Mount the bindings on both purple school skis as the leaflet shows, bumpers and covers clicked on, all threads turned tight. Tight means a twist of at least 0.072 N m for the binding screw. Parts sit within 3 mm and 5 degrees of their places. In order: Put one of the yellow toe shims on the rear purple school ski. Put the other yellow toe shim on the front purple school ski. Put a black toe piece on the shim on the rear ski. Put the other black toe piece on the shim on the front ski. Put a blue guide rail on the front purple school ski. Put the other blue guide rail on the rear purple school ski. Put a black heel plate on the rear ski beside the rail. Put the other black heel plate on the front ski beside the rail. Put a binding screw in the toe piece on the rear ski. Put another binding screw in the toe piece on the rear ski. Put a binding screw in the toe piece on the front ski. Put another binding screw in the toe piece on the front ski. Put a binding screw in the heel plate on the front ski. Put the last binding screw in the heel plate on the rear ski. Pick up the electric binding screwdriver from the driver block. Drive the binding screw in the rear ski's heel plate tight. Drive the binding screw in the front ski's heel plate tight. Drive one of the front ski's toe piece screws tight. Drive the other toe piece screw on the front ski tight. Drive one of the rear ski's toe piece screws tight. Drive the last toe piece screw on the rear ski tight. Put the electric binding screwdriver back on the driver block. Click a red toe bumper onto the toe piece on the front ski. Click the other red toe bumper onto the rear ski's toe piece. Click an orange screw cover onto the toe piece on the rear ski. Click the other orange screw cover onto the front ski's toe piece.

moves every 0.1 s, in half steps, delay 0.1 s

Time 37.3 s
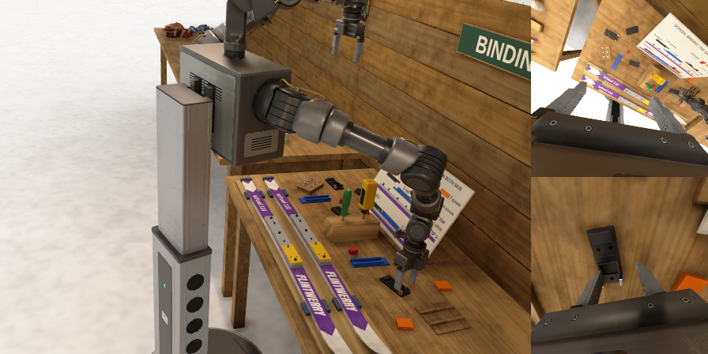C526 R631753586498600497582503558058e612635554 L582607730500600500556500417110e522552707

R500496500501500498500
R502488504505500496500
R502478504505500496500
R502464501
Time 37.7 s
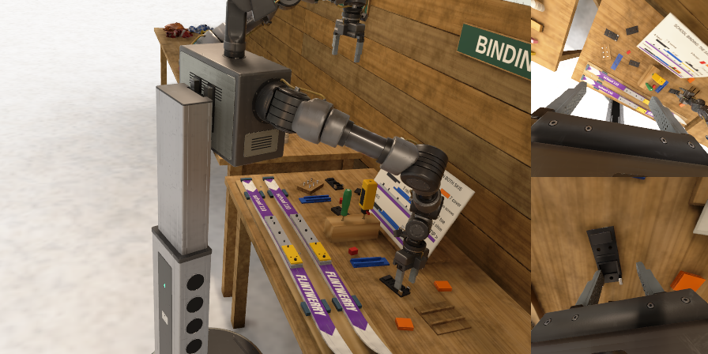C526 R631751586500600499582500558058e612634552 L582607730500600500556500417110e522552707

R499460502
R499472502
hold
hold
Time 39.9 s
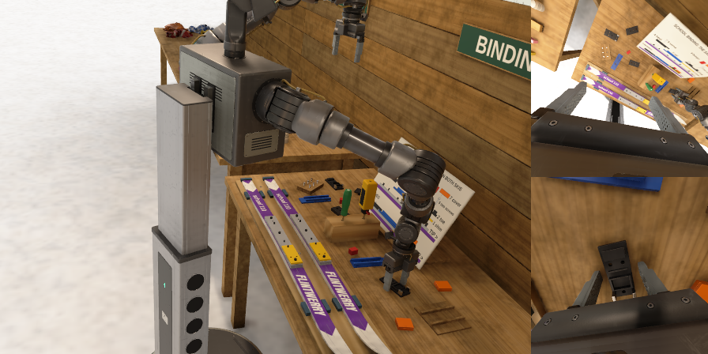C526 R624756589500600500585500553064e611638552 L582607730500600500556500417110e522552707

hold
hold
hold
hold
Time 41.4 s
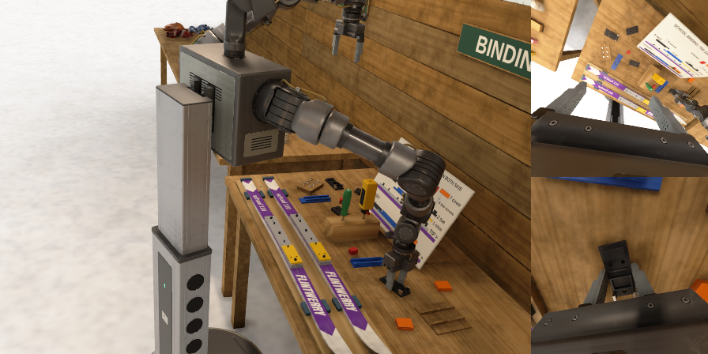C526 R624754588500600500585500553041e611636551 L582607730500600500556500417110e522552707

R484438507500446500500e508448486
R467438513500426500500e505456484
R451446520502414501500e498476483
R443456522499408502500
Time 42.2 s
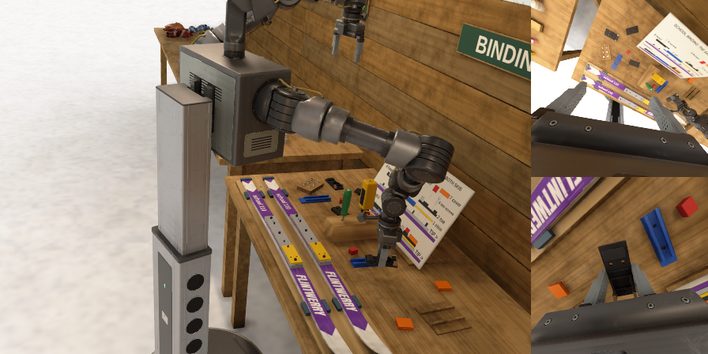C526 R607736595500600500493500600041e613626550 L582607730500600500556500417110e522552707

R435488527499406502500e506514522
R433492528502406501500e506512536
R433496528500406500500
R429498530500406500500
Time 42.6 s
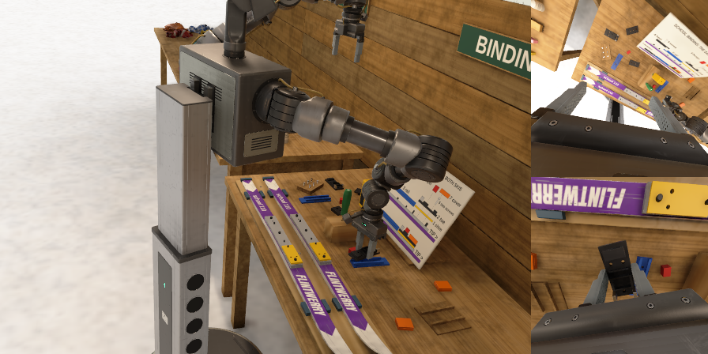C526 R594734601500600500433500574041e615628556 L582607730500600500556500417110e522552707

R423500531499406502500
R418502533499408502500
R413506533499408502500
R415510534502418501500e491550585
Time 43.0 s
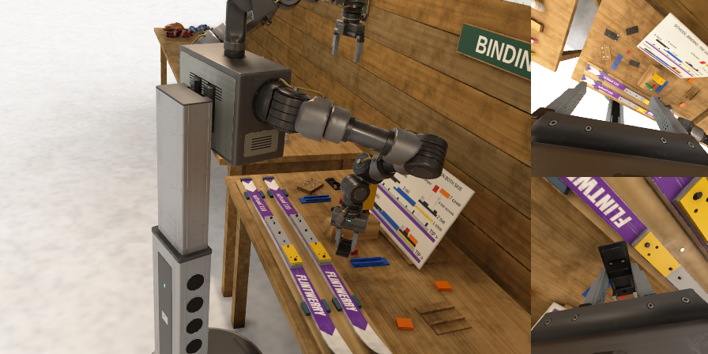C526 R578734607500600500401500517041e616634572 L582607730500600500556500417110e522552707

R422516530502432501500e486554580
R447524522500456500500e485548556
R472526512500476500500
R489518503
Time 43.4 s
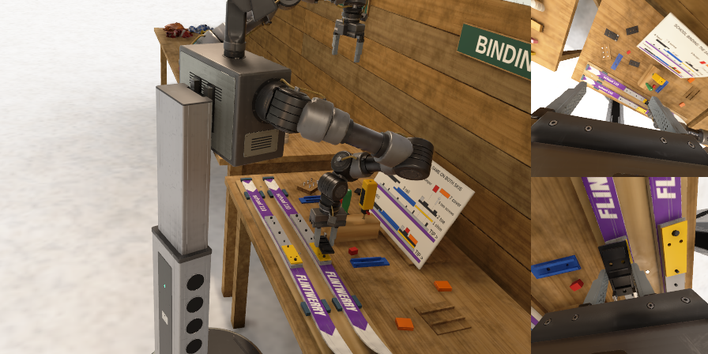C526 R565738613500600500403500475041e613644584 L582607730500600500556500417110e522552707

R497506501500498500500
R500500500
hold
hold
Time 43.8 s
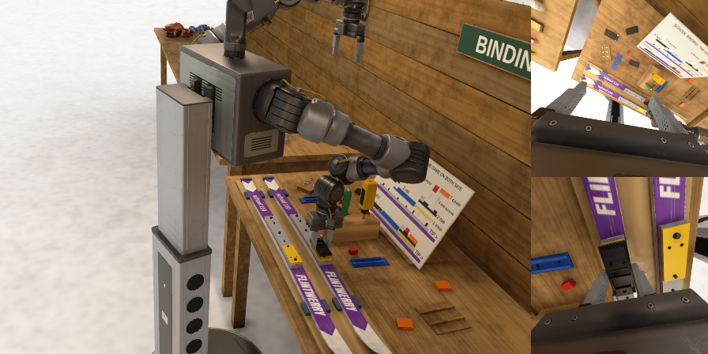C526 R564740613500600500404500472041e613644584 L582607730500600500556500417110e522552707

hold
R500500500
R501504498500498500500
R500508500
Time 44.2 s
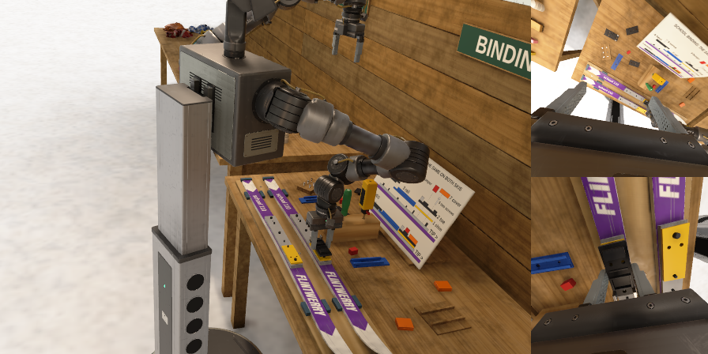C526 R564740613500600500404500472041e613645584 L582607730500600500556500417110e522552707

R500510500
R500512500
R500510500
R500506500
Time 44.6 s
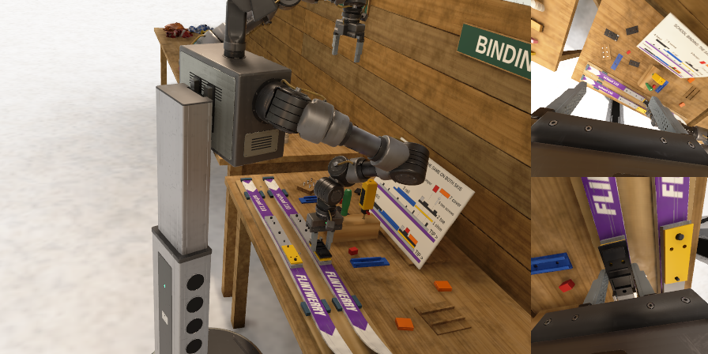C526 R564742613500600500404500472041e612646583 L582607730500600500556500417110e522552707

hold
hold
R500502500500500500517
hold
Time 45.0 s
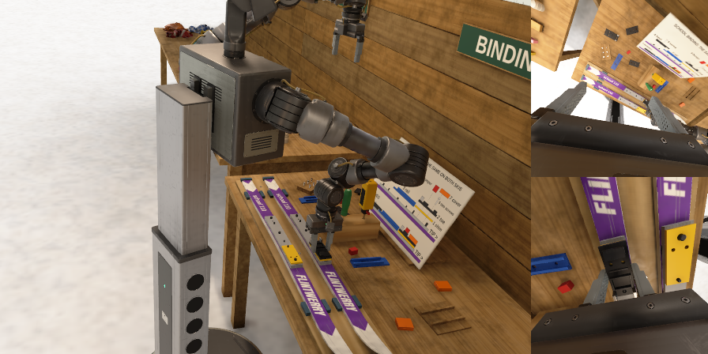C526 R564742613500600500404500472041e612646583 L582607730500600500556500417110e522552707

hold
hold
hold
hold
hold
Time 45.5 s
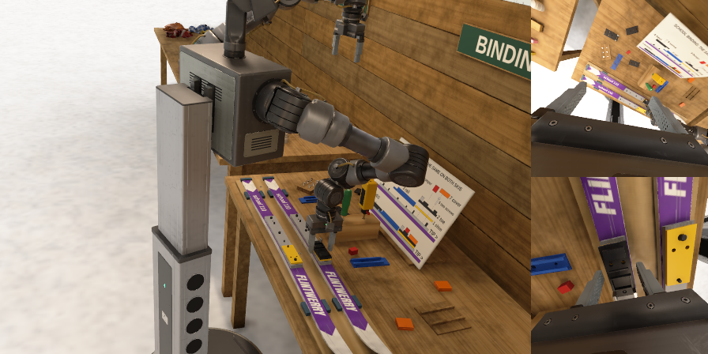C526 R564743613500600500404500472058e612647583 L582607730500600500556500417110e522552707

R500496500
R500482500
R500466500
R499444502
R497430501
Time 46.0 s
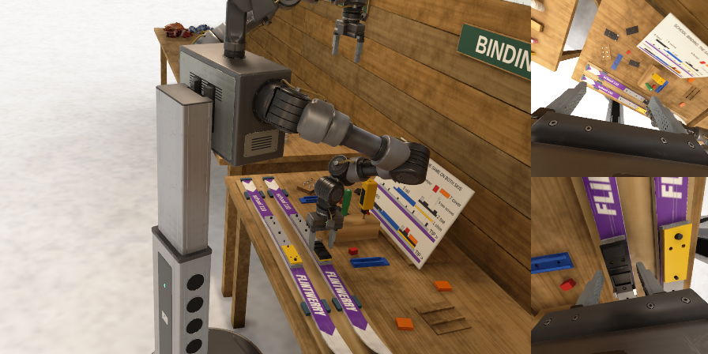C526 R564739613500600500404500472058e613644584 L582607730500600500556500417110e522552707

R498436499
R500456500
R500478500
hold
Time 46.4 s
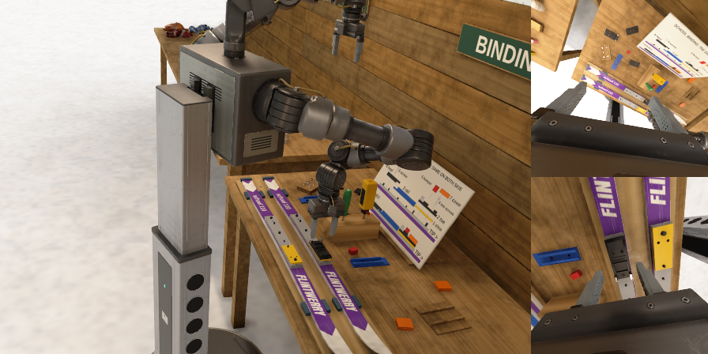C526 R564727613500600500404500472058e616635588 L582607730500600500556500417110e522552707

hold
hold
R500500500
B500500498
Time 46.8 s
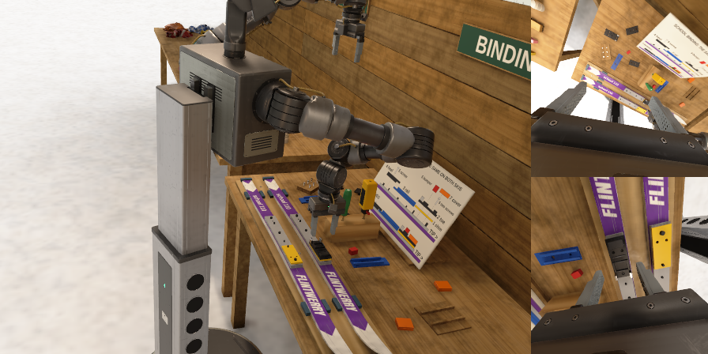C526 R564726613500600500404500472058e616635589 L582607730500600500556500417110e522552707

B501500490
B502500478
R501500498 L502500497 B503500464
B503500454
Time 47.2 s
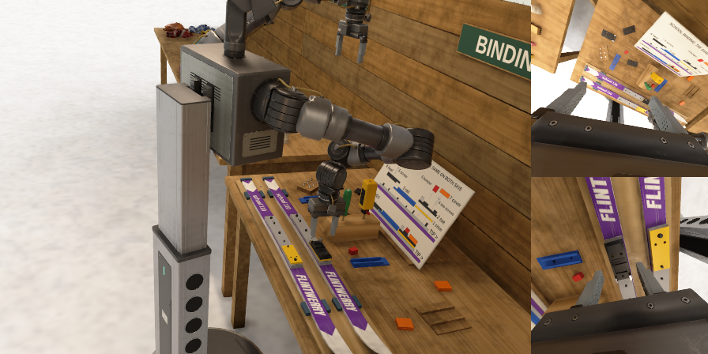C526 R564726609500600500403500477058e614635581 L588607725500600500551500414110e527552705

L504500493 B503500444
R500500496500502500500 Le495494501 B504500436
L499498497 B505500428
B505500423
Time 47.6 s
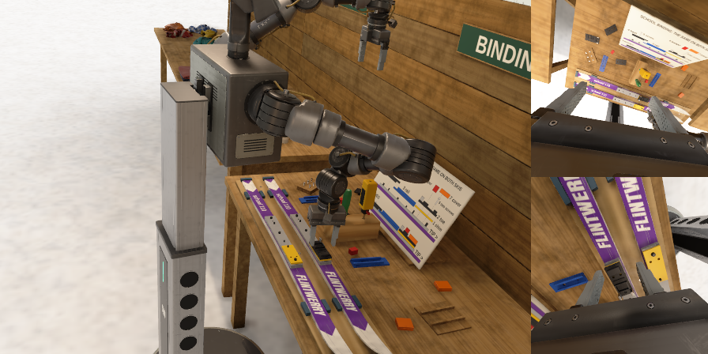C526 R561726593500600500400500496058e606635557 L606607702500600500535500406110e541551695

L501500498 B505500420
B506500418
R498500499 B506500418
B505500421
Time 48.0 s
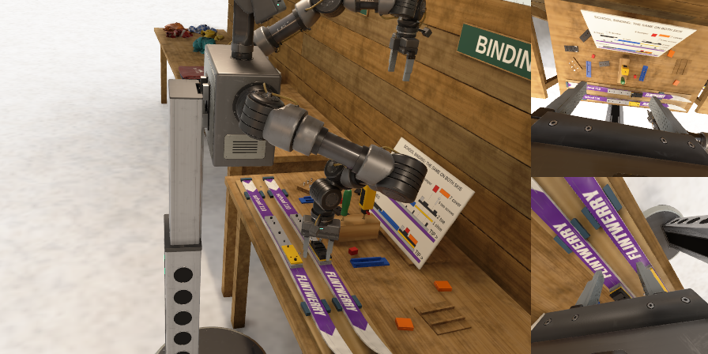C526 R554726574500600500402500519058e589635529 L623607670500600500512500401110e558551678

B505500424
B505500431
B504500439
L500500504 B504500447
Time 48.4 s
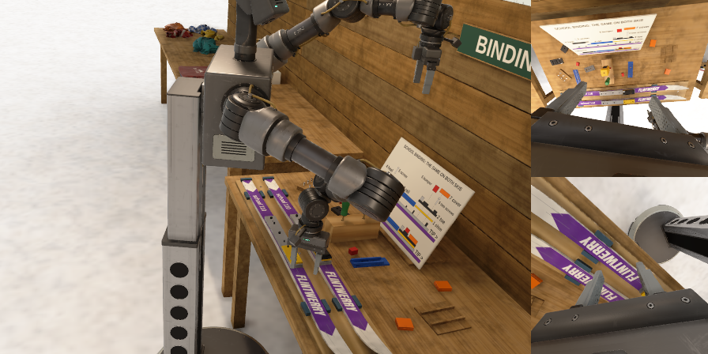C526 R543726559500600500408500539058e569635508 L631607639500600500492500400110e569551660

B503500456
R501500503 B502500467
L500500504 B501500479
R501498503
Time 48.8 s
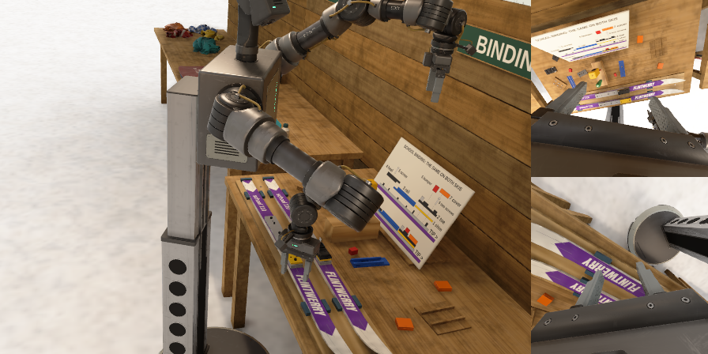C526 R537726553500600500412500548058e557635500 L632607623500600500482500402110e573551651

R501498503500498500500 L499498506e504504498
Le502504497
L501502503
hold
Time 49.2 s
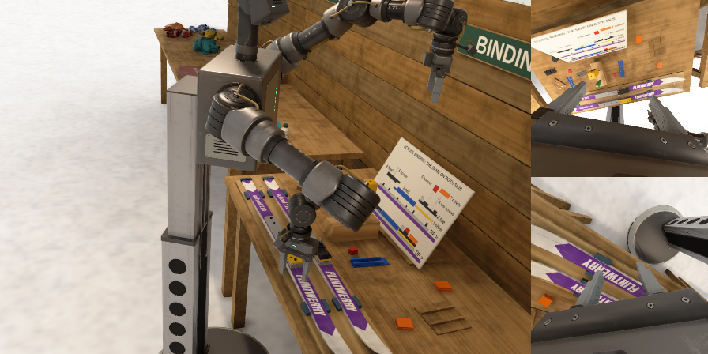C526 R537726554500600500412500547058e557635500 L633607624500600500481500402110e574552651

hold
R500500500
hold
hold
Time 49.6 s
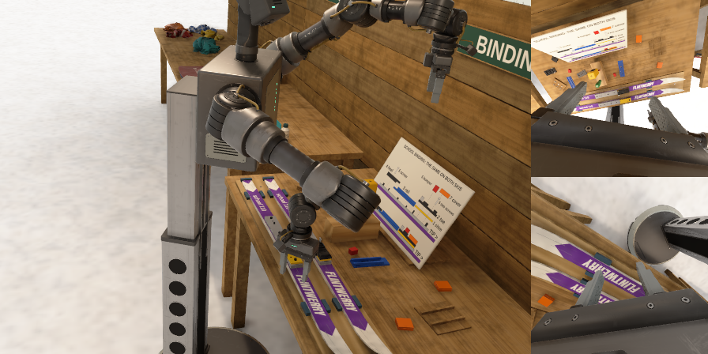C526 R537726553500600500412500547058e557635500 L632607624500600500482500402110e574552651

hold
hold
R497496485 L495512516500502500500e511492537
R494492466 L491528534500504500460e521482579
